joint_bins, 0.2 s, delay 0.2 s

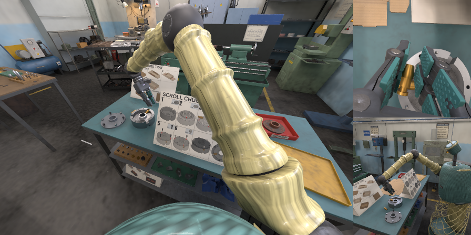R joints 127 -2 20 68 -22 -92 -9, 811 -100 126, -45 -29 -84, -54 84 -1, 19. Torso joints 556. Base. Head -20 40. Camera 130 -29 554, 72 -27 -64, -35 -94 0

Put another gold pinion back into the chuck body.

131 121 141 139 106 147 99 25 129 128 128 128 128 128
